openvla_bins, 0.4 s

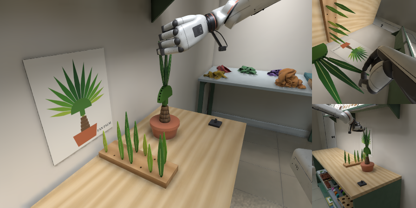R 12 -218 722, -81 8 59, -47 53 -71, 0, tips 24 52 155, 26 77 157, 9 62 95, -14 59 84, -31 58 76. Base. Camera 1315, -1 -91 -40

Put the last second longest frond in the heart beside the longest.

130 134 132 130 127 129 0 128 128 128 128 128 128 128 128 128 128 128 128 128 128 128 128 128 128
